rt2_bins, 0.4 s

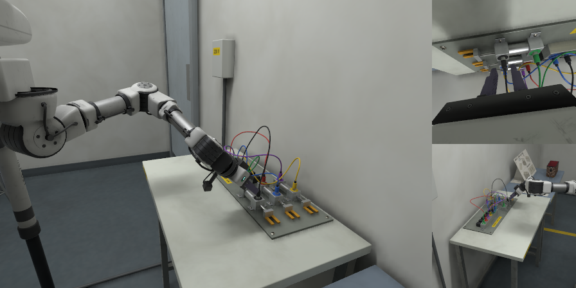R 809 -99 943, 70 9 -71, -12 99 0, 28. Base. Camera 431 -699 1335, 37 87 -33, 92 -38 1

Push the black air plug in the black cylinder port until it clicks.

0 78 127 181 126 145 128 70 128 128 128
